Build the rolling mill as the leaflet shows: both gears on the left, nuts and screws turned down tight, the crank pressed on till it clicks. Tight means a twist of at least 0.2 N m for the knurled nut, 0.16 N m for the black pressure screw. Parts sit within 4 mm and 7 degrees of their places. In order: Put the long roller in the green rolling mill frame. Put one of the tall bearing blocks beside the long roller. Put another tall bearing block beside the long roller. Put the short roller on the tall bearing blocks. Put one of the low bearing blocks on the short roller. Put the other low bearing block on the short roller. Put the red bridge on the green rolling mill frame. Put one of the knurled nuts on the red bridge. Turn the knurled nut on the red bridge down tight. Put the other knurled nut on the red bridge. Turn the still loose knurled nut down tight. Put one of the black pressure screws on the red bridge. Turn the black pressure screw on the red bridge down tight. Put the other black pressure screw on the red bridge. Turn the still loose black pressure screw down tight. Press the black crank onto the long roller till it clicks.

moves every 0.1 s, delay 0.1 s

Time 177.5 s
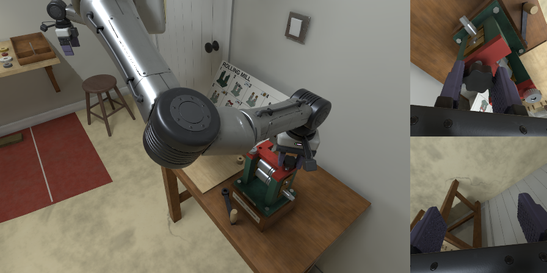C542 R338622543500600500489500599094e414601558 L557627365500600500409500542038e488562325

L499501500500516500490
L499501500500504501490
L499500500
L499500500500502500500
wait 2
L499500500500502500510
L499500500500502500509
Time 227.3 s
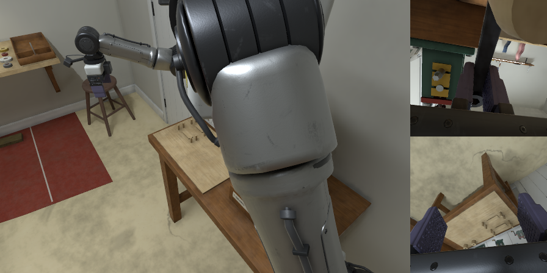C542 R403622454500600500489500599094e479601468 L561667331443524579419500442015e538598264

L496492516513500510500
L497494516508500506500
L496494519506500504500
L495492523505500504500
L496493520504500503500
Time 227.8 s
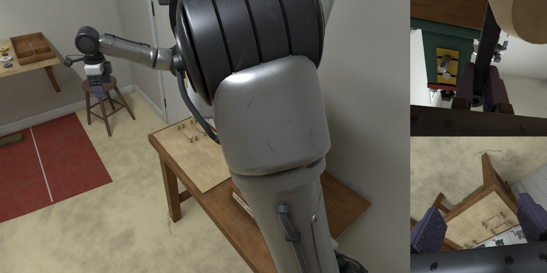C542 R403622454500600500489500599094e479601468 L559663340442504581419500442015e538602273

L497496514503500502500
L499498506502500502500
hold
L500500500500500500500
hold
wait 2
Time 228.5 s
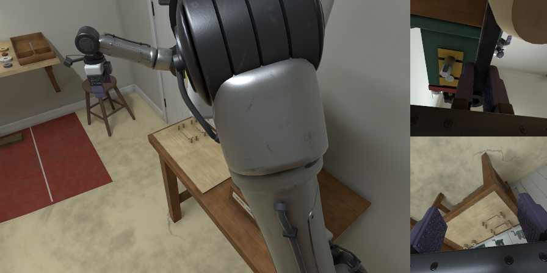C542 R403622454500600500489500599094e479601468 L558663344442500581419500442015e538603275

L505501505
L511502511
R501500501 L516503518500500501500
L517504519499500501500
L514504515
L509503510
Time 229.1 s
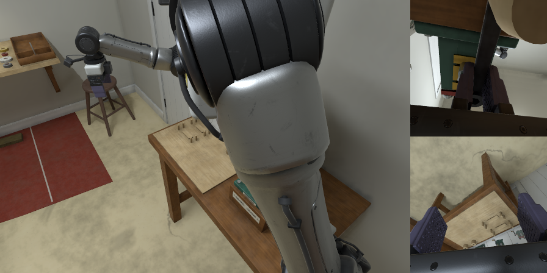C542 R403622454500600500489500599094e479601468 L564664351442500581419499442015e544604286

L502501507
L497500506
L494500507
L493500509
L493500510
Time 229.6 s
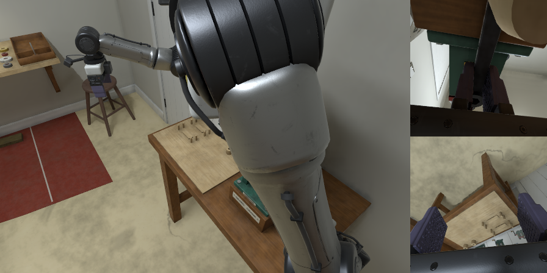C542 R403622454500600500489500599094e479601468 L564665355442500581419499442015e544605288

L493500509
L496500505
hold
hold
L496499506
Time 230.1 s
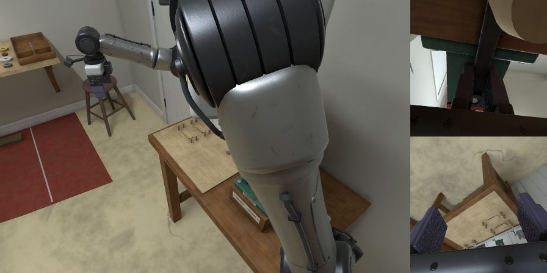C542 R403622454500600500489500599094e479601468 L562665357442500581419499442015e543605288

L493499509
L491500513
L489500516
hold
L489499515
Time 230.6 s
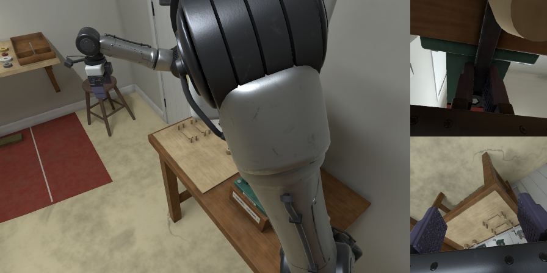C542 R403623453500600500489500599094e479601468 L562665358442500582418498442015e542605288

hold
hold
L493499510
L496499506
L499499501
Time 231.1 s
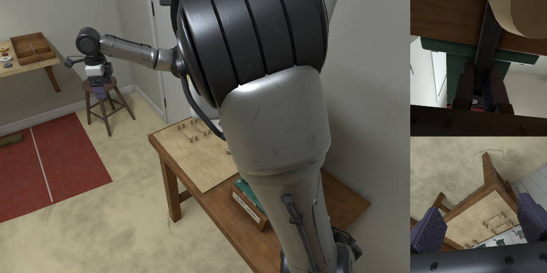C542 R403623454500600500489500599094e479601468 L562665358442501582418498442015e543605288

L502499497
L503499496
hold
hold
L502499498502500500500
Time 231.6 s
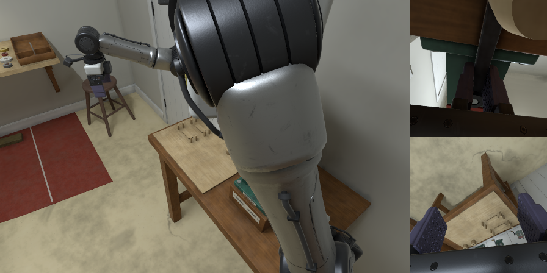C542 R402622455500600500489500599094e479601469 L562665358442501581419499442015e543605288

L501500500502500500514
hold
L500500500501500500500
L500499500
L500499499500500500540
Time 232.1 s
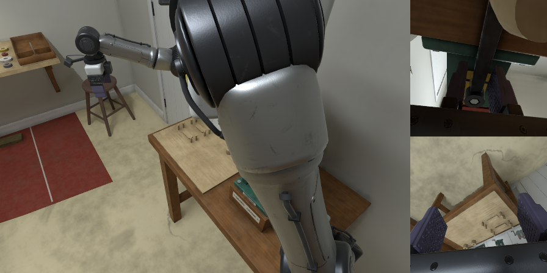C542 R403622454500600500489500599094e479601468 L562665358442500581419500442029e543605288

L504500494
L508500489
L515497481
L519493474
L522486469
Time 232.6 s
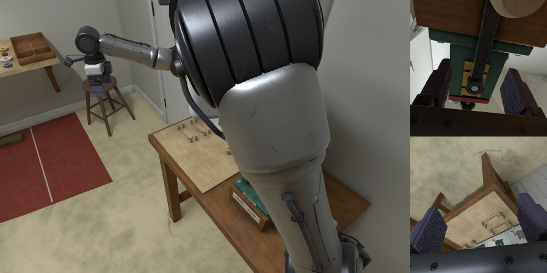C542 R403622454500600500489500599094e479601468 L567663351442500581419500442069e546603286

L523481468
L519481473
L514485480
L509490489
L505494493
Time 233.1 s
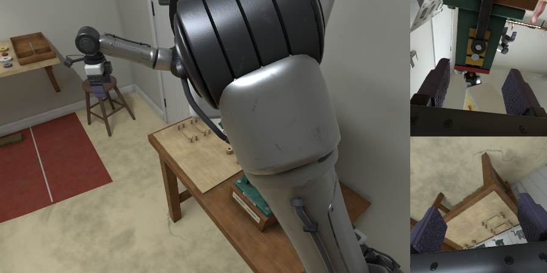C542 R403622454500600500489500599094e479601468 L576655338442501581419500442070e549599276

L502497497
hold
hold
hold
hold
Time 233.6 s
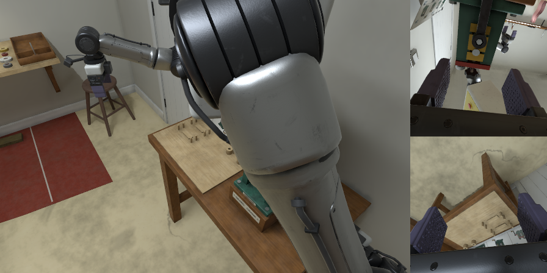C542 R403622454500600500489500599094e479601468 L577655337442500581419500442070e549598276

hold
hold
hold
hold
hold
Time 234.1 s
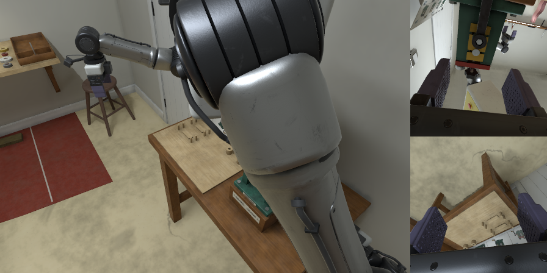C542 R403622454500600500489500599094e479601468 L577655337442500581419500442070e549598276

done
